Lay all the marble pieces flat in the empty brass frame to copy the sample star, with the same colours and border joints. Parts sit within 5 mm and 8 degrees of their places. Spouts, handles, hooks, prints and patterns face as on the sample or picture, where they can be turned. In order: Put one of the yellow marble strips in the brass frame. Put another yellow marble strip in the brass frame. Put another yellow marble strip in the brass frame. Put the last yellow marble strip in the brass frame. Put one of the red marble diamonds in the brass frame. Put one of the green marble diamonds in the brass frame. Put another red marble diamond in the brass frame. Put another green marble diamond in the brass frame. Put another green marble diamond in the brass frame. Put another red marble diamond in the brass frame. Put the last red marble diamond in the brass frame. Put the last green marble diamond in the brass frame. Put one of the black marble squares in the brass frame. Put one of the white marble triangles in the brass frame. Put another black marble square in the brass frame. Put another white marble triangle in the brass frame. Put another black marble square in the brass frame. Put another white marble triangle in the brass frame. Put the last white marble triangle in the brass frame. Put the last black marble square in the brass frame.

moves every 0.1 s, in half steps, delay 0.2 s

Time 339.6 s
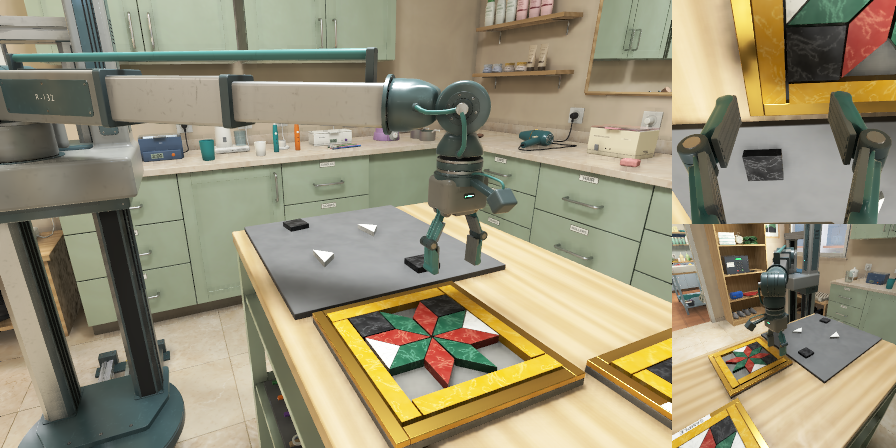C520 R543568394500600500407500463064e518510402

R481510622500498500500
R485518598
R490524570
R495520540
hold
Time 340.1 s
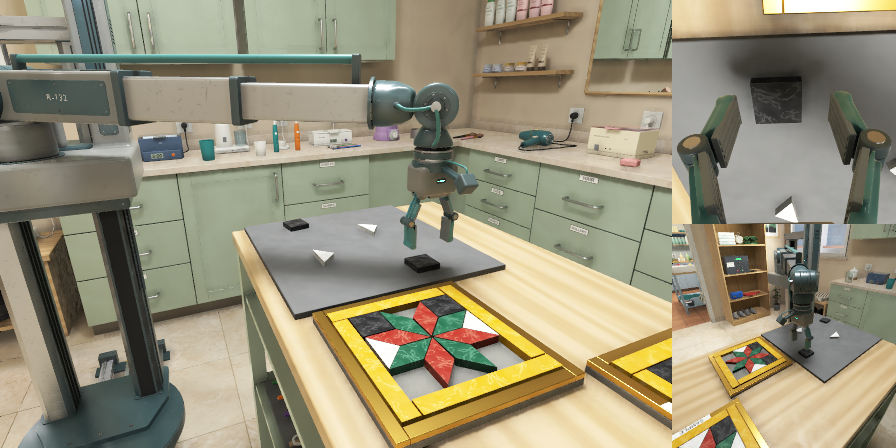C520 R539569419500600500408500462064e514511424

hold
hold
hold
R500520500
R500540500502500501500
R502554501
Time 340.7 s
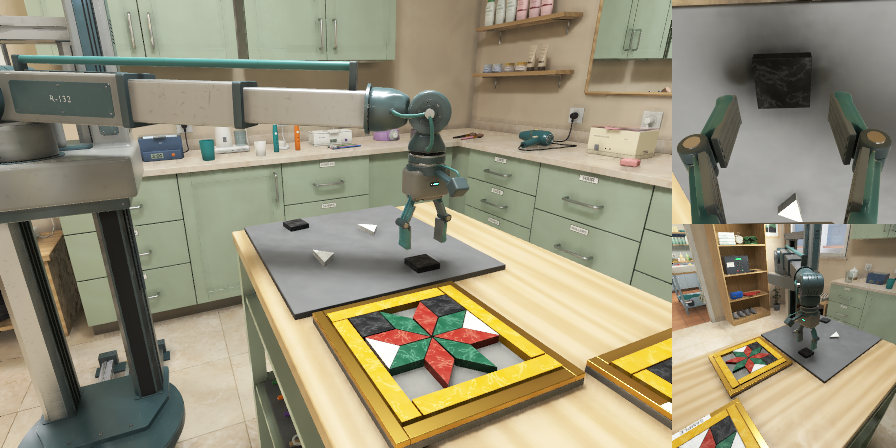C520 R538571424500600500408500462064e514513428

R502552501
R502534501
hold
hold
R500502500
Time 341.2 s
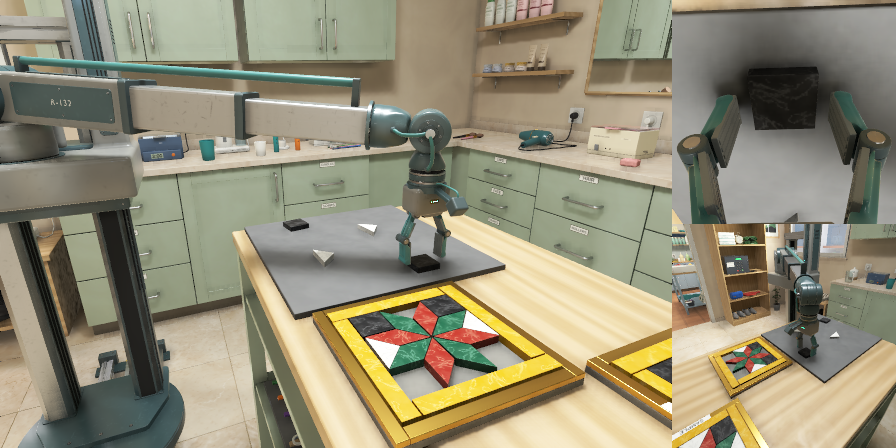C520 R538580424500600501408500462064e514521428

hold
hold
R500500500500500500476
hold
hold
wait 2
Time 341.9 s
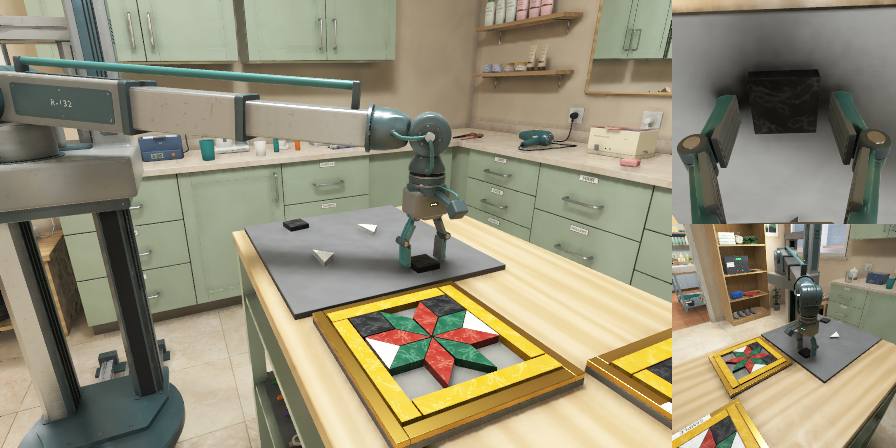C520 R538580424500600501408500462063e514521428

hold
hold
hold
R500490500
R499472497
R504458476
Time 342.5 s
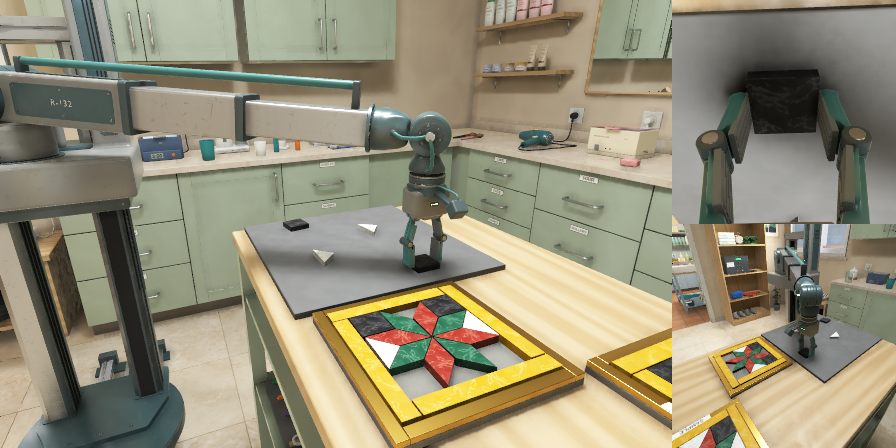C520 R539580424500600501408500462048e514521428

R508452441
R515460405500502500500
R518476380
R520490369
R520496365
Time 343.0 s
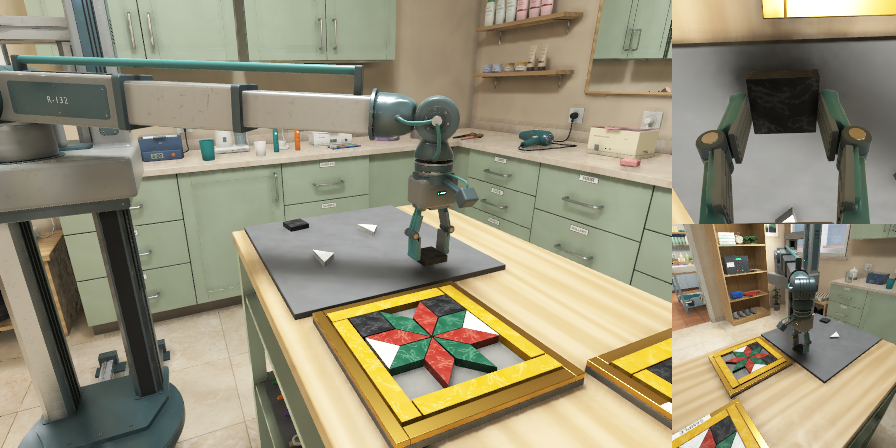C520 R540573412500600501407500462048e516514418

R522498366
R520498365
R520498365
R520500365
R521500367
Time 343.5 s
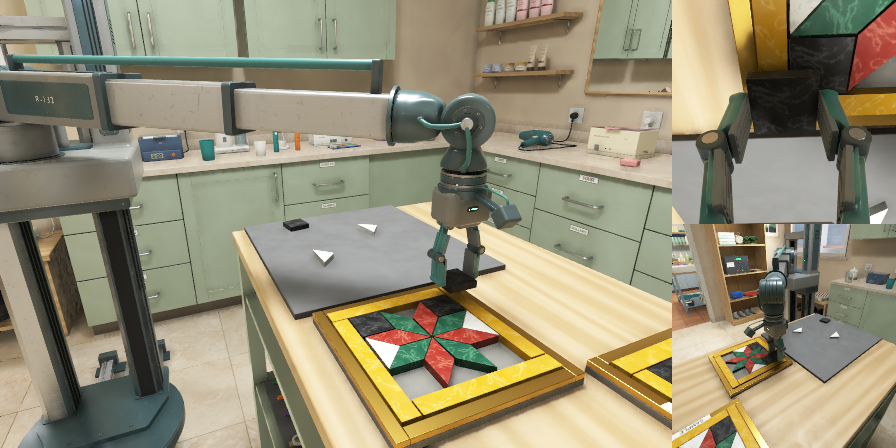C520 R545572385500600501407500462048e521514393

R521504367498502499500
R518508382
R514516406
R509518439
R504514469
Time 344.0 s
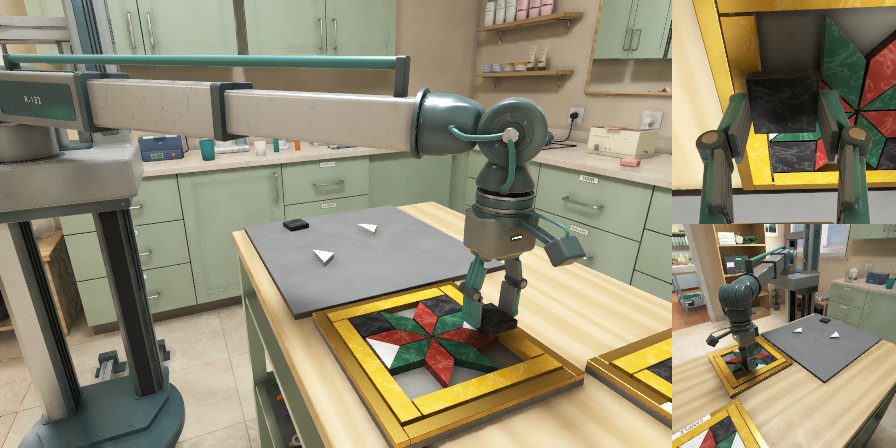C520 R548573362500600501407500463048e525514374

hold
hold
hold
hold
R503506499
R503514499502500501500
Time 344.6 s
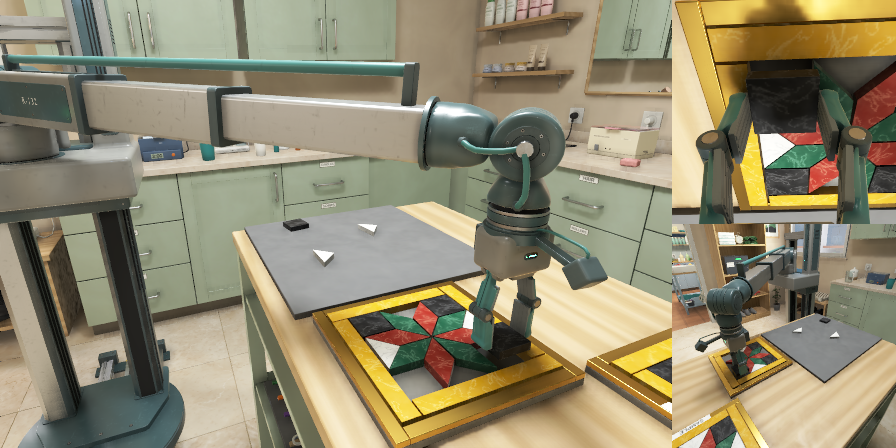C520 R549575356500600500407500463048e527517367

R503520499
R502522501
R500518500
R500512500
R500506500
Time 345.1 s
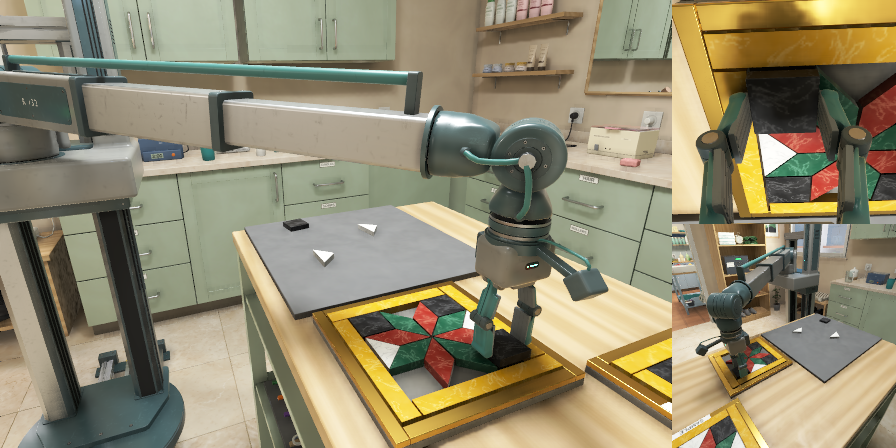C520 R549579356500600501407500463048e527520367

hold
hold
hold
R500500500500500500510
R500500500500500500506
hold
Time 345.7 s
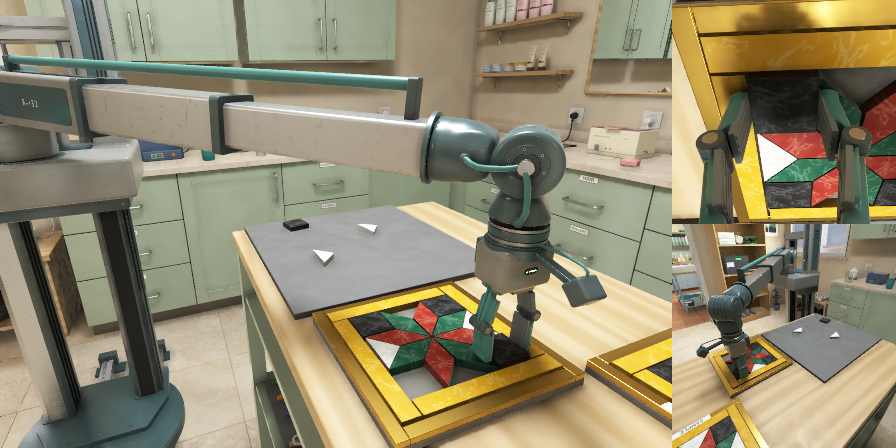C520 R549580356500600501407500463048e527521367

hold
hold
hold
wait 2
R501478503500500500496
R498458511
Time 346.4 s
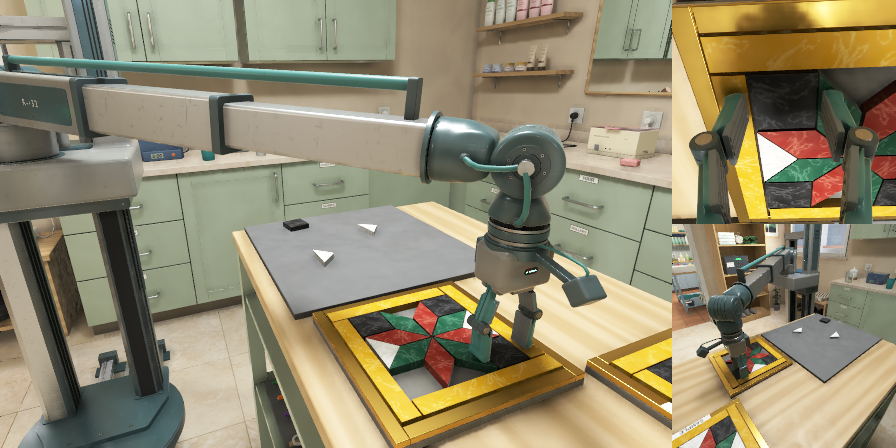C520 R549580356500600501407500463054e527521367

R488438543500498500500
R479436579
R471450613500496500500
R466466631500494500500
R463484639500494500500
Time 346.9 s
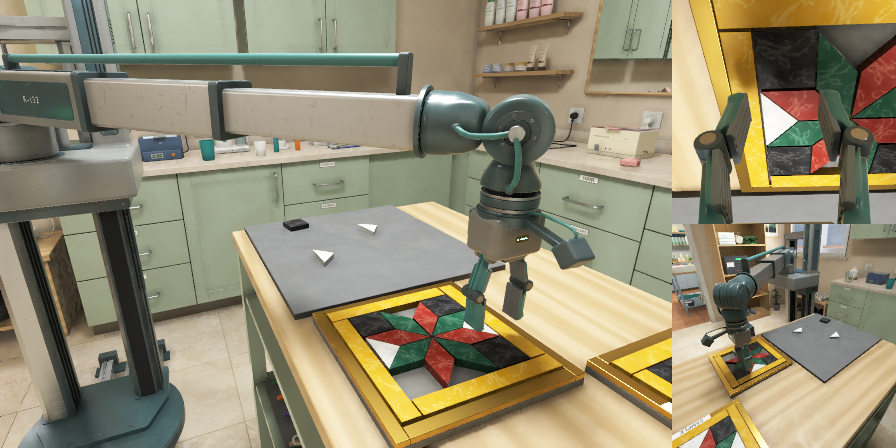C520 R547570366500600501407500462050e524512376

R462494640500494500500
R461500642500494500500
R463500643500494500500
R463500643500494500500
R462500640500494500500
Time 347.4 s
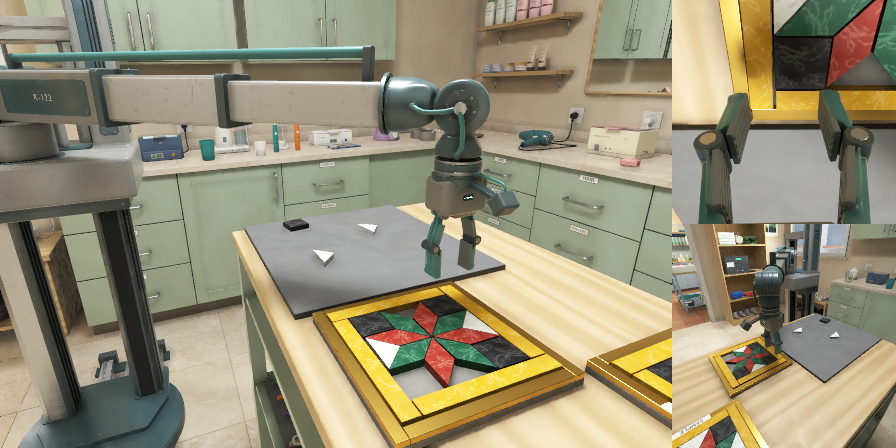C520 R540568391500600500409500459050e517510396

R462500640500494500500
R461500642500494500500
R463500643500494500500
R463500643500494500500
R463500643502492501500
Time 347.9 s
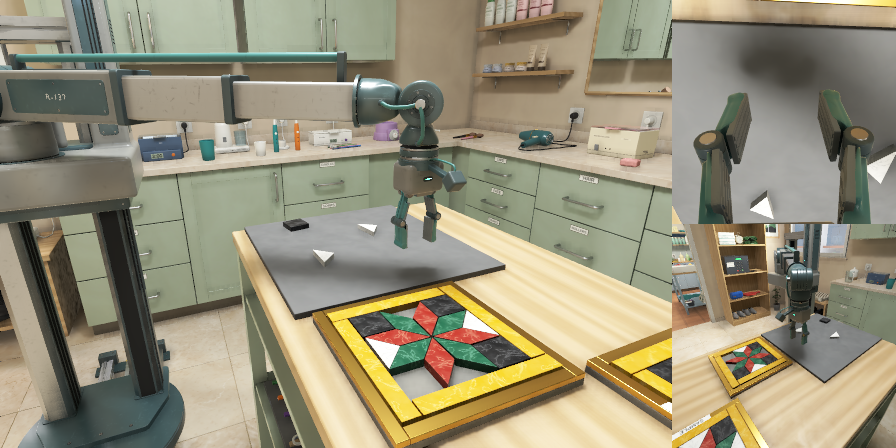C520 R532567422500600500411500455050e507510427

R461500642
R461500642502494501500
R462502640500494500500
R462504640500494500500
R464508634500494500500
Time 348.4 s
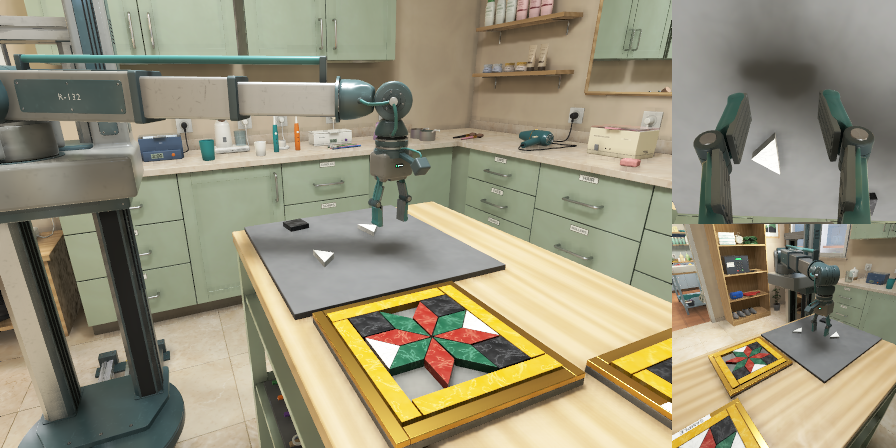C520 R524568451500600500413500451050e499510453

R471518613
R478524584
R488522547
R494512523
hold
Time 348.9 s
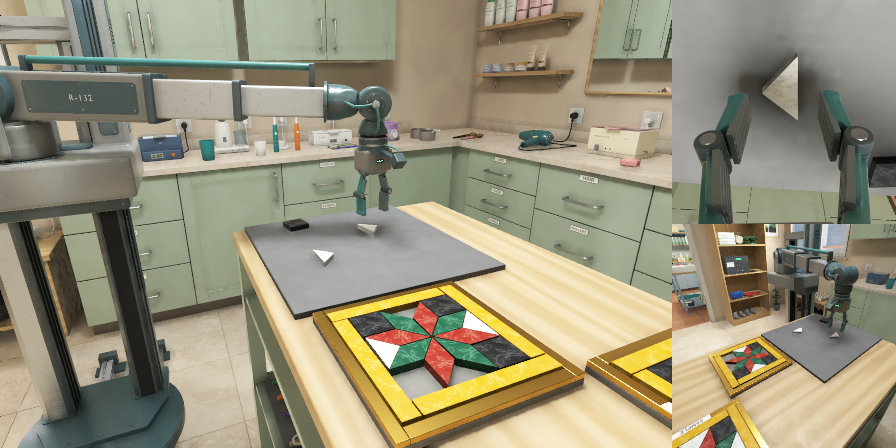C520 R519570471500600499414499448050e494512469

hold
hold
R500520500501498498500
R500540500
R500552500
R502548501
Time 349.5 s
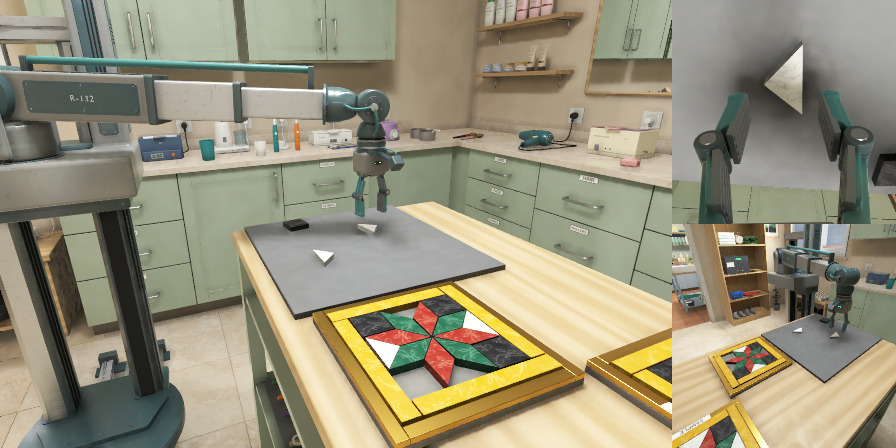C520 R518572473500600500415500448050e493515472

R502532501
hold
hold
hold
hold
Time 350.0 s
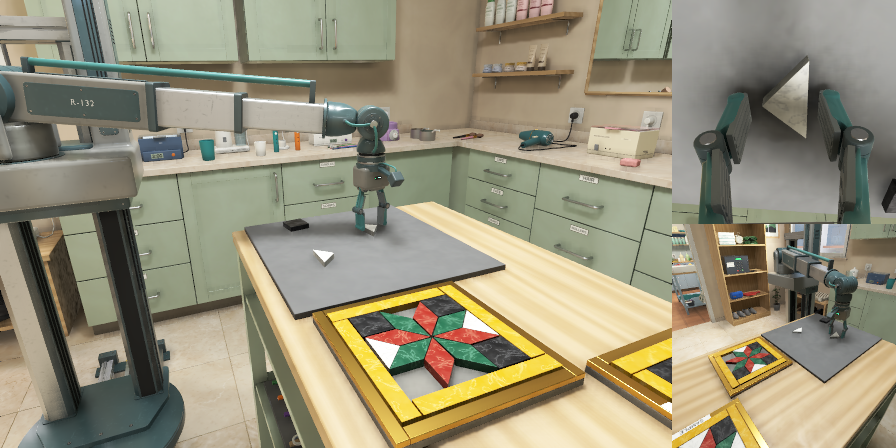C520 R518580473500600500415500448050e493520472

R500500500500500500476
hold
hold
hold
hold
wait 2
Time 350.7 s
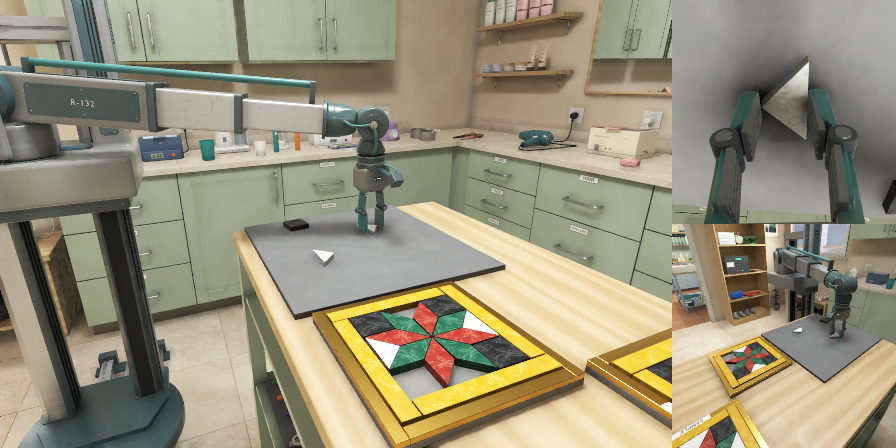C520 R518580473500600500415500448033e493521472

R500500500500500500492
R499488497
R500468493
R505454467500494500500
R510454427500484500500
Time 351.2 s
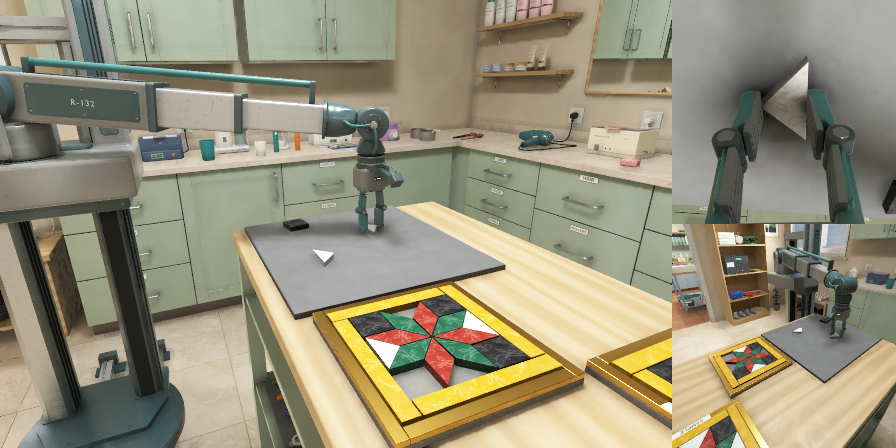C520 R518579473500600500415500448032e493519471

R516466388500470500500
R520480365500460500500
R520492355500452500500
R522498351500450500500
R520500350499448502500
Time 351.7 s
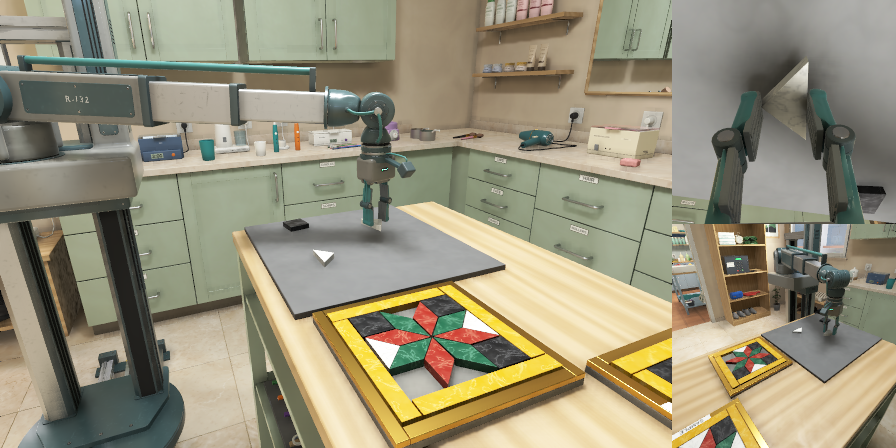C520 R520572459501600501422501437032e495514459

R522500351499448502500
R520500350497448501500
R522500351498448499500
R520500350498448499500
R522500351500448500500
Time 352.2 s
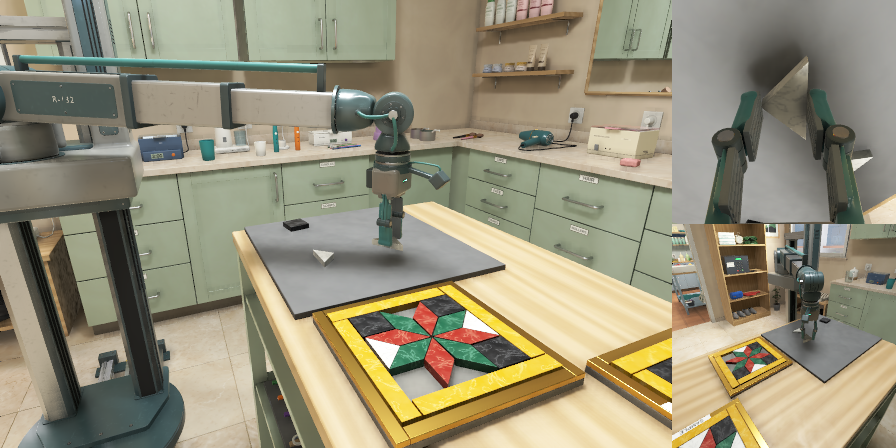C520 R525572426500600501452500412032e501514428

R522500351500448500500
R522500351500448500500
R521500353498448499500
R519500352498448499500
R519500352498448499500
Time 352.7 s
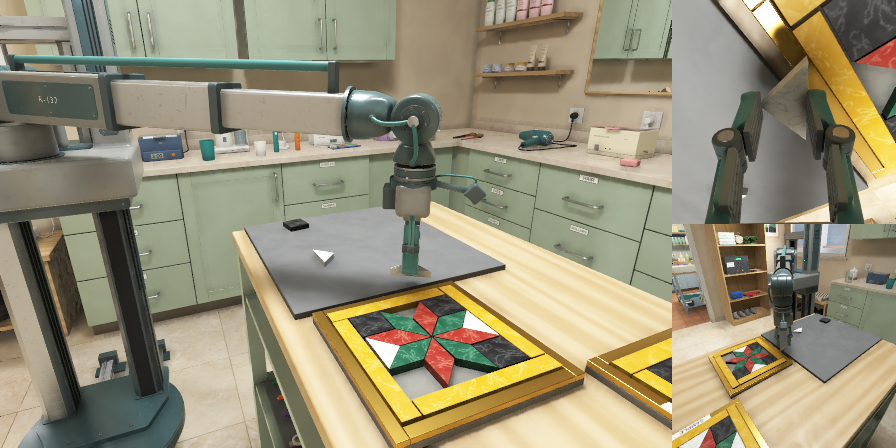C520 R530572396500600501486501401032e507514401

R520500350500448500500
R522502351500450500500
R521504353500450500500
R518510368498458499500
R515518395498470499500
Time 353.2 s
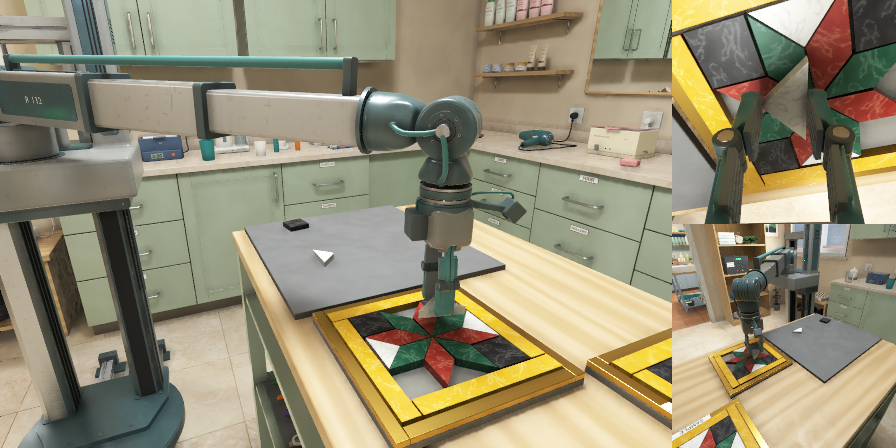C520 R534572367500600501521501402032e512514374

R510520430
R507514461
hold
hold
hold
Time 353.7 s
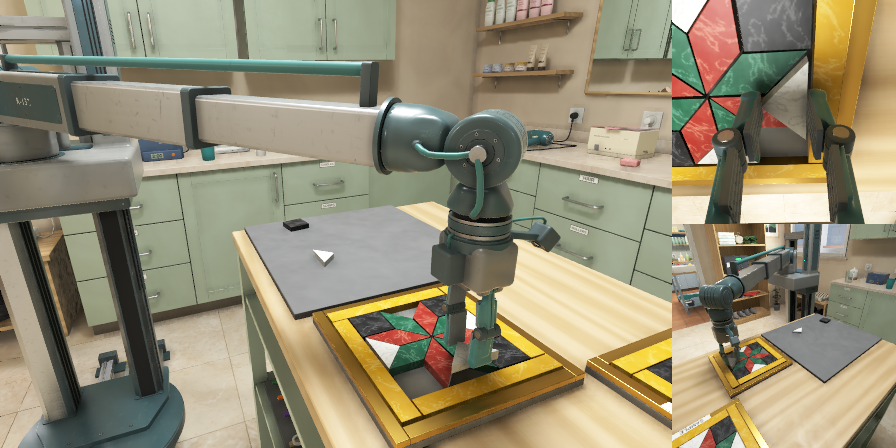C520 R537575349500600500537500407032e515517361

R497502501
R496504499501500498500
R494506498
R496508499
R497514501
R500516500
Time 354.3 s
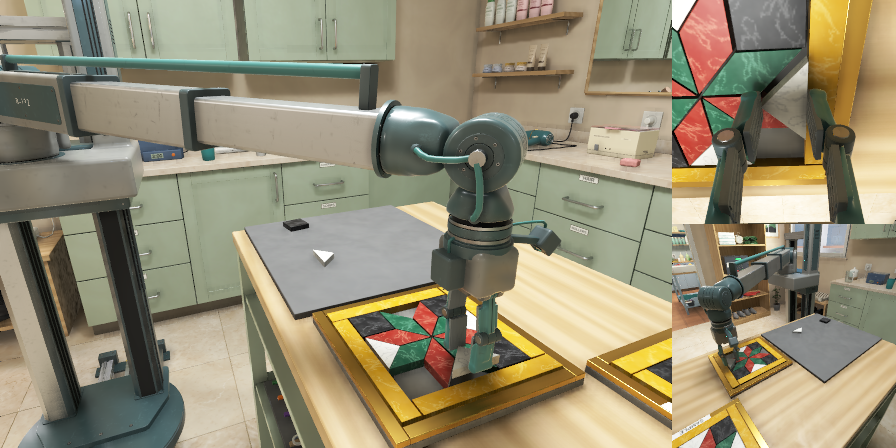C520 R536576349501600501537500407032e514517360

R500516500
R500512500
R500508500
hold
hold
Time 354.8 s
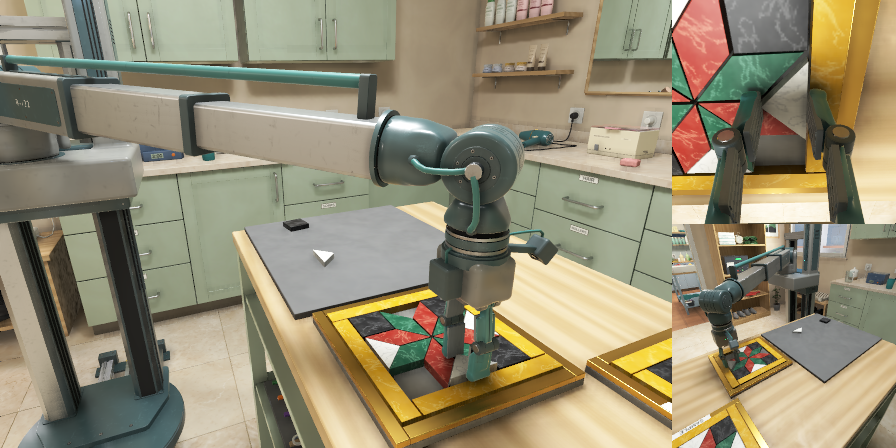C520 R536579349501600501537500407032e513520361

hold
R500500500500500500510
R500500500500500500506
hold
hold
hold
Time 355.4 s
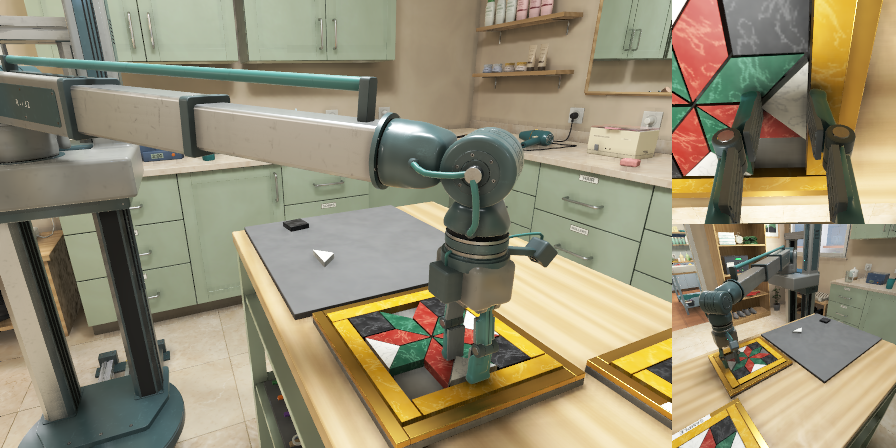C520 R536579349501600501537500407037e513520360

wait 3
R499478502500500500511
R496458509500504500500
R483440532500514500500
R471440558500528500500
R460454579500540500500
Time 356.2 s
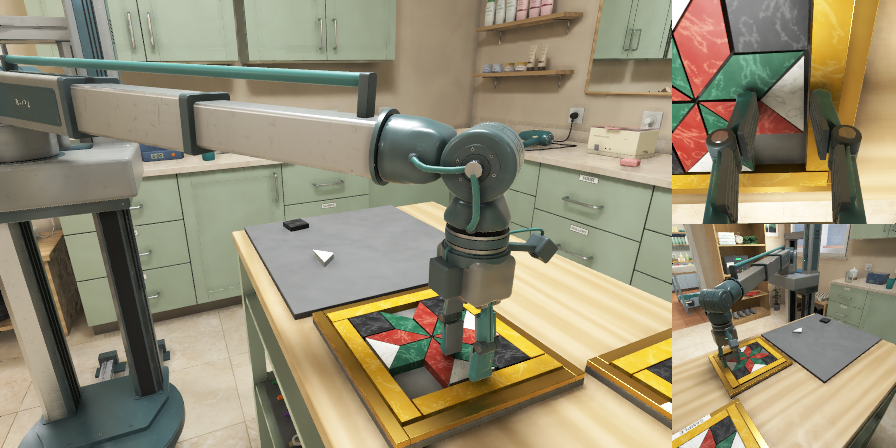C520 R536577349501600501537500407038e513518361

R457468587500546500500
R455484590500550500500
R455492590500550500500
R455498593500550500500
R454500592500550500500
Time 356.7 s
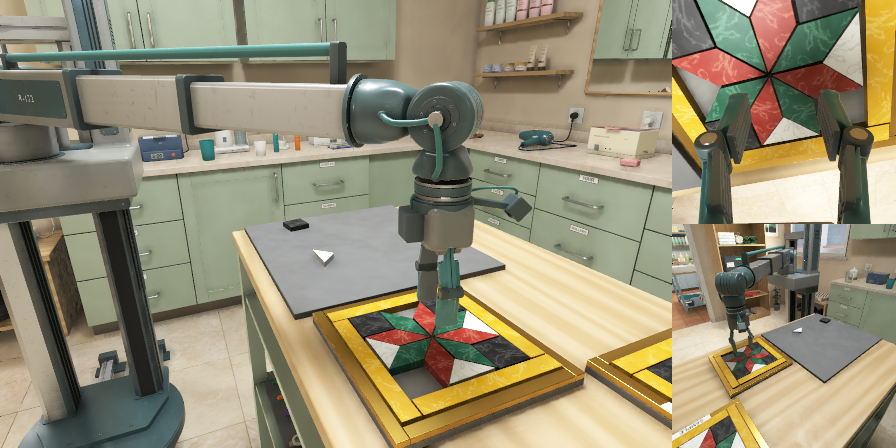C520 R528568365501600500509500400049e504510378

R454500592502550501500
R452500593502550501500
R454500592502550501500
R452500593500552500500
R454502592500552500500
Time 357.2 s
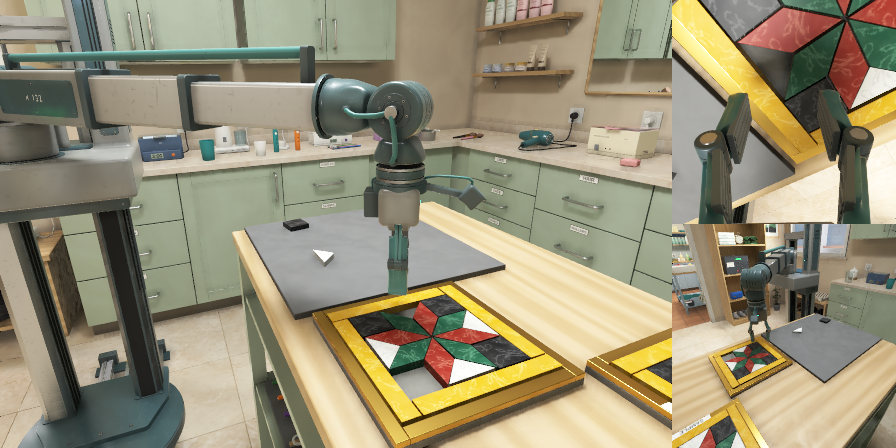C520 R519568381501600500478500402049e496510391

R454500592500552500500
R455500593502550501500
R454500592502550501500
R455500593502550501500
R454500592500550500500
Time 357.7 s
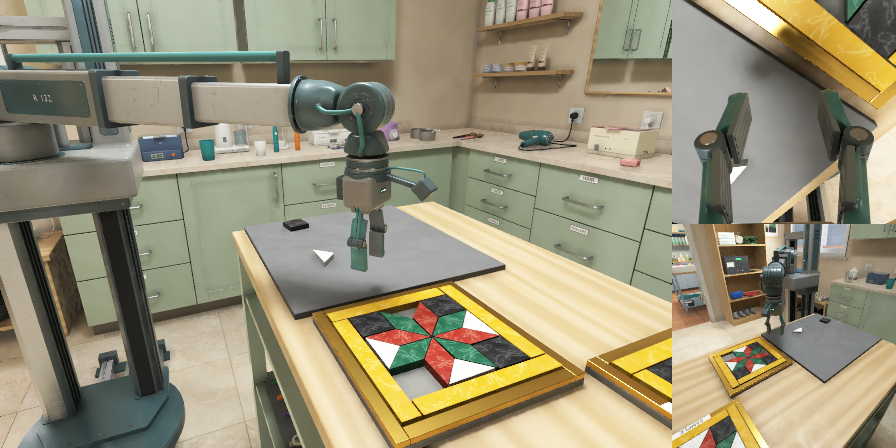C520 R509568402501600499442500418049e484510412

R454500592500550500500
R454502592500550500500
R454504592502550501500
R455508590502548501500
R460516579502538501500
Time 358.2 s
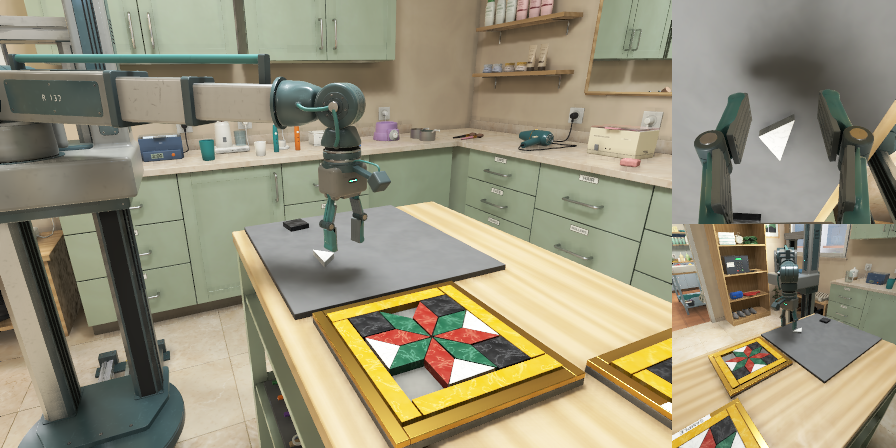C520 R500568420501600499418500443049e474510428

R468524563500526500500
R481522540500514500500
hold
hold
hold
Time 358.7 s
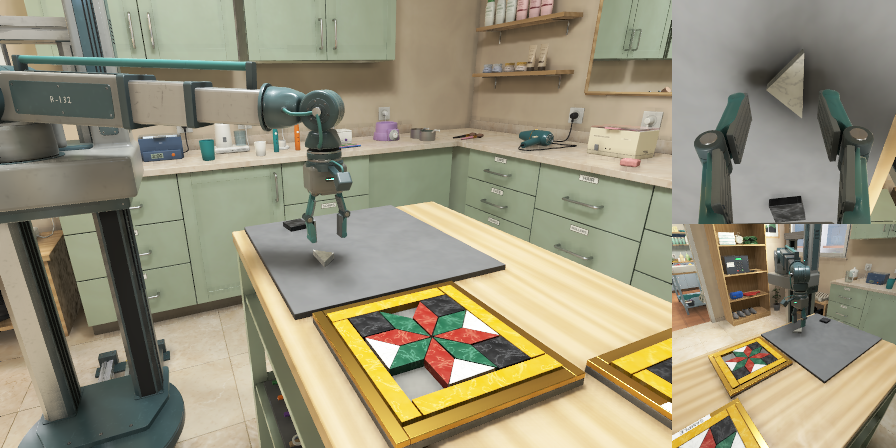C520 R493571434500600499408500462049e468513439

hold
R500520500502500501500
R500538500503500499500
R500550500
R500546500
R498532499
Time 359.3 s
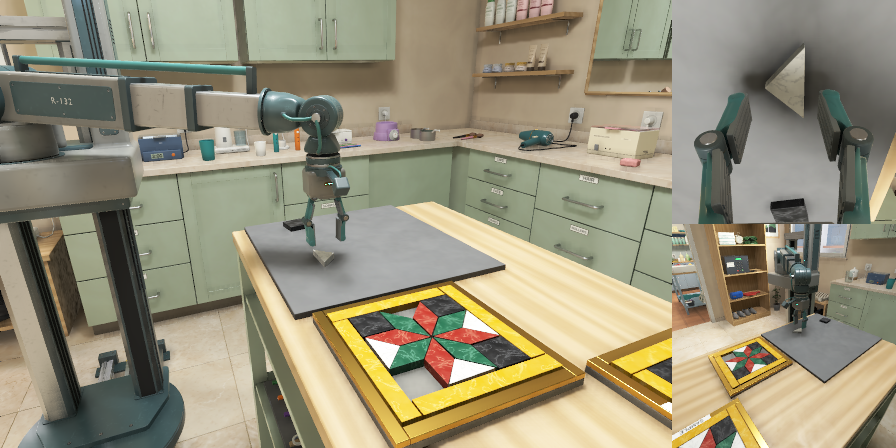C520 R493574434500600500407500462049e468515438

hold
R500506500
hold
hold
R500500500500500500476
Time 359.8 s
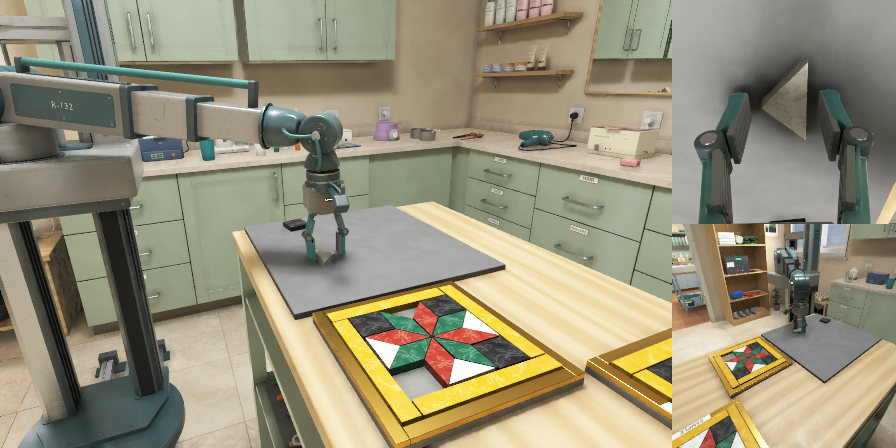C520 R493580434500600501407500462049e468520438

hold
hold
hold
hold
hold
R501490498
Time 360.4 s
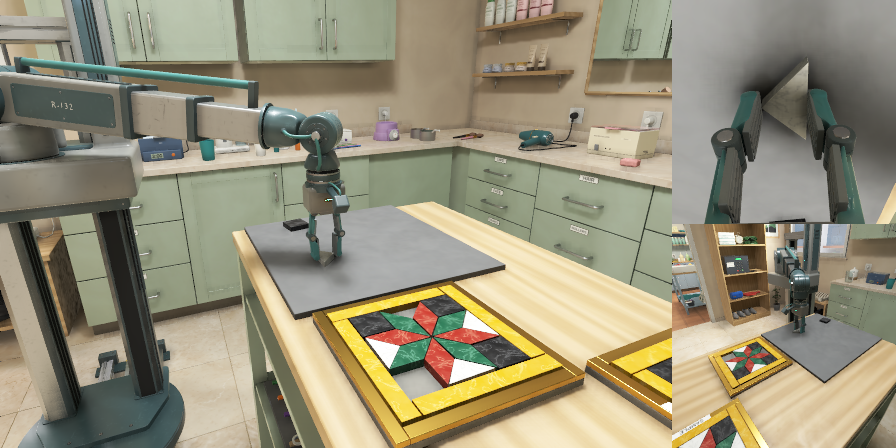C520 R493580434500600501407500462033e468520438

R502470497500500500492
R508456484500508500500
R519454467500522500500
R528466451499536502500
R532480444499544502500
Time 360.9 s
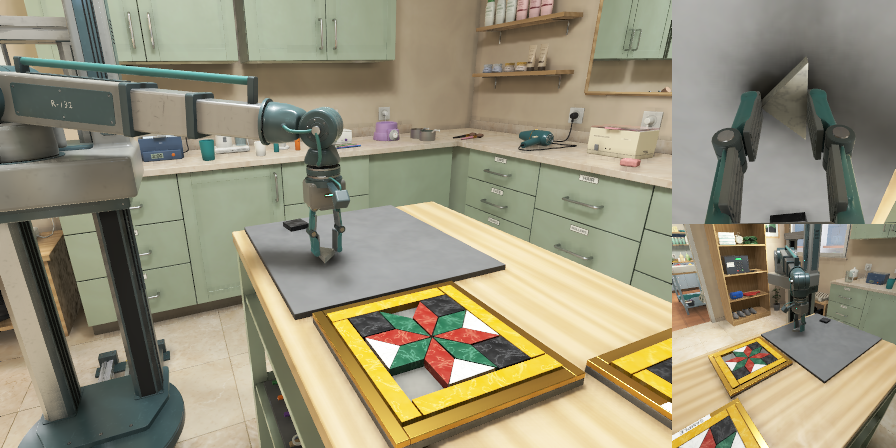C520 R493576433500600501407501464032e469516436

R533490443500548500500
R532496444500548500500
R532498444500550500500
R532500444500550500500
R532500444500550500500
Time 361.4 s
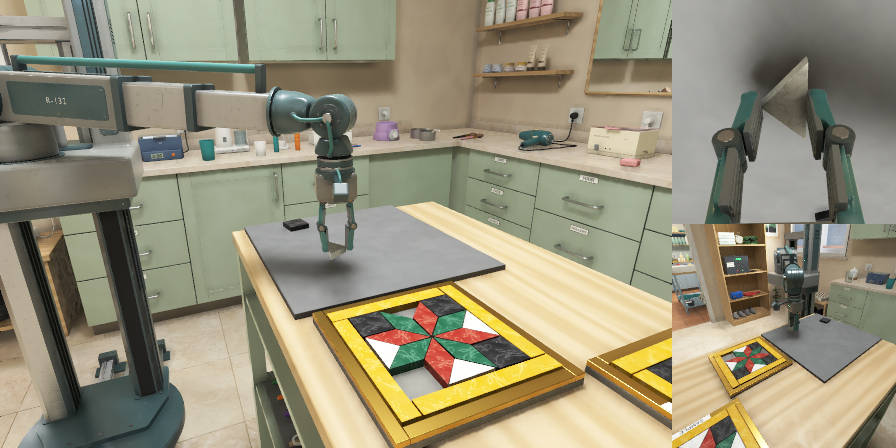C520 R499572423500600501400500490032e475513429

R532500444500550500500
R532500444498550499500
R532500444498548499500
R531500446498548499500
R532500444500548500500
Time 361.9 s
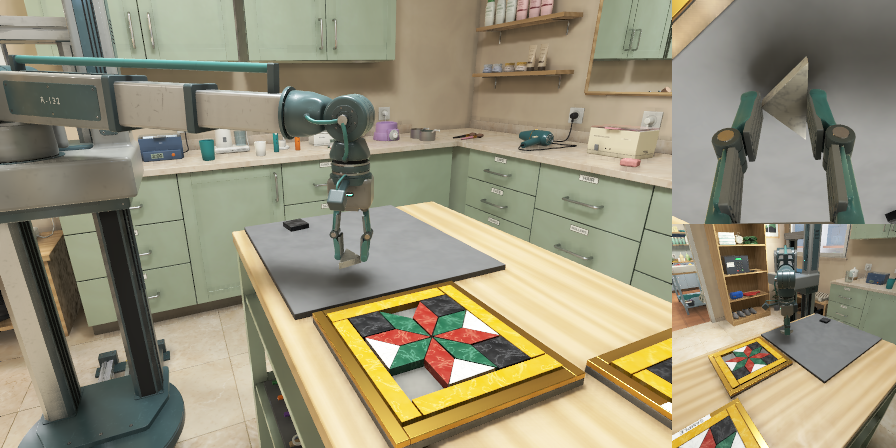C520 R506572411500600501404500528032e483514417

R532500444500550500500
R532500444500550500500
R531500446500550500500
R530500443500550500500
R532502444500550500500
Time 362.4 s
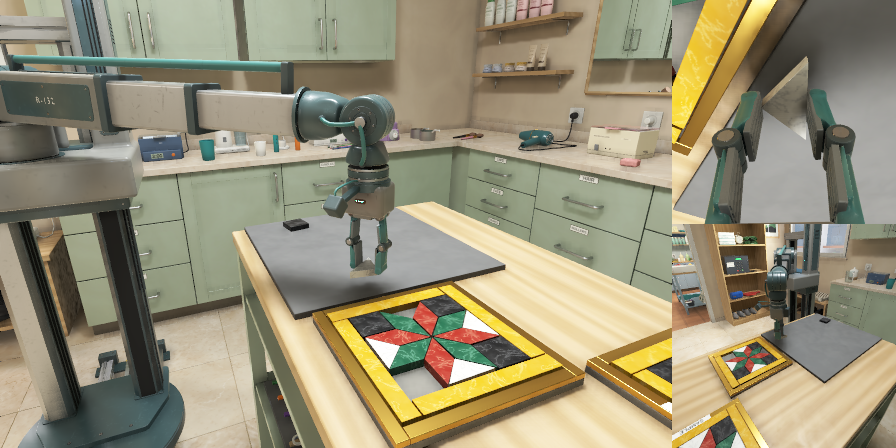C520 R513572400500600500419500559032e489514407

R532502444500550500500
R532502444500550500500
R531504446500550500500
R530508448500544500500
R528516451500536500500
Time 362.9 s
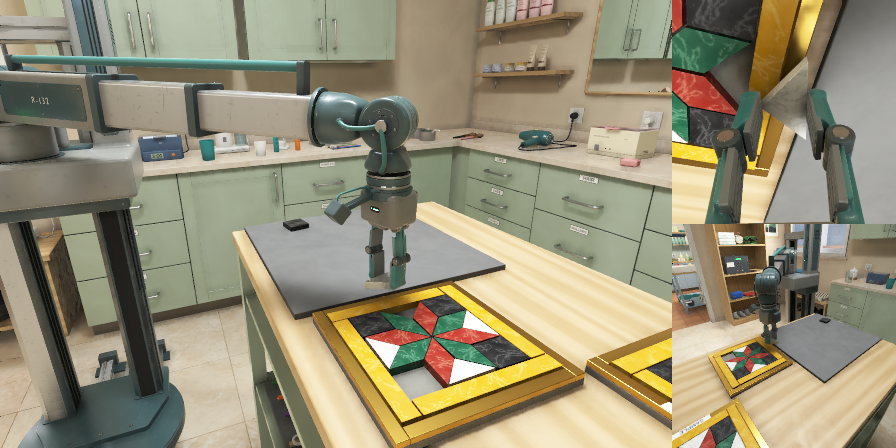C520 R518572390500600500441500581032e495514399

R521518461500526500500
R514514476
hold
hold
hold
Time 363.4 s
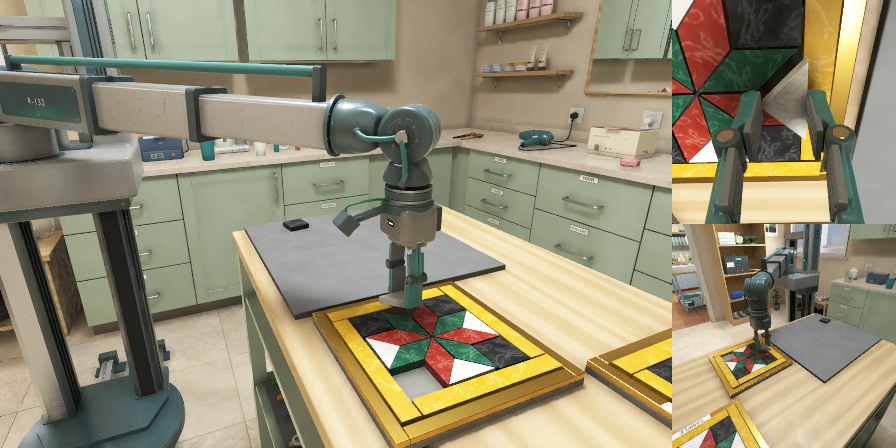C520 R524575381500600501463499593032e500516390

R497504501
R497510501497498501500
R498516499
R500520500
R500518500500500500500
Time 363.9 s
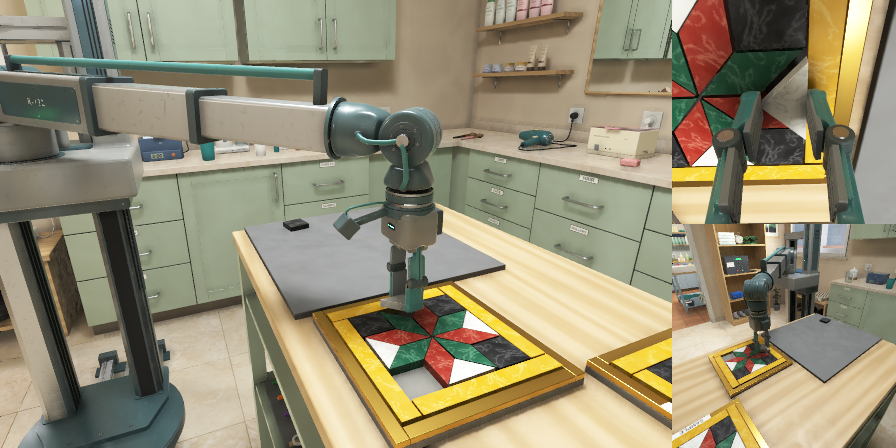C520 R523576381500600500463500593032e500517390

R500514500
hold
hold
hold
hold
